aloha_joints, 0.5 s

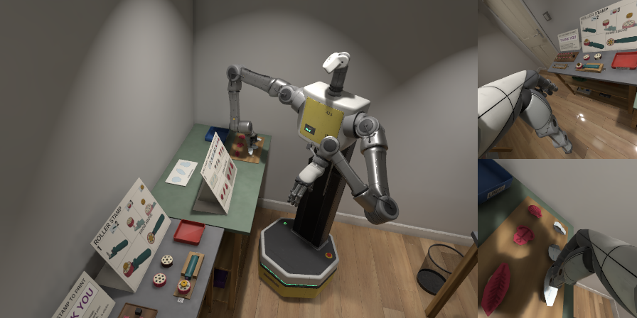R joints 22 96 -101 113 -110 50 6, 29 -524 59, -5 14 -99, -92 -39 -1, 0, tips 18 43 122, 19 57 124, 7 47 78, -11 43 69. L joints 41 46 -28 144 43 -116 68, 524 204 395, 0 0 -100, -100 0 0, 104, tips 9 10 133, 25 -112 135, 6 -113 135, -11 -113 131. Torso joints 831. Base. Camera 1472 722 1273, -60 -56 -57, -72 69 8
[0.712, 0.804, -0.490, 2.515, 0.754, -2.018, 1.179, 1.00, 0.009, 0.010, 0.133, 0.025, -0.112, 0.135, 0.006, -0.113, 0.135, -0.011, -0.113, 0.131, 0.382, 1.669, -1.768, 1.977, -1.915, 0.880, 0.113, 0.00, 0.018, 0.043, 0.122, 0.019, 0.057, 0.124, 0.007, 0.047, 0.078, -0.011, 0.043, 0.069, 0.831, 0.000, 0.000, 0.000]

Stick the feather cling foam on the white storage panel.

[0.712, 0.804, -0.490, 2.514, 0.754, -2.018, 1.178, 1.00, 0.009, 0.010, 0.133, 0.025, -0.112, 0.135, 0.006, -0.113, 0.135, -0.011, -0.113, 0.131, 0.456, 1.808, -1.721, 2.023, -1.846, 0.953, -0.062, 0.00, 0.018, 0.044, 0.122, 0.020, 0.056, 0.123, 0.007, 0.047, 0.078, -0.011, 0.043, 0.069, 0.831, 0.000, 0.000, 0.000]
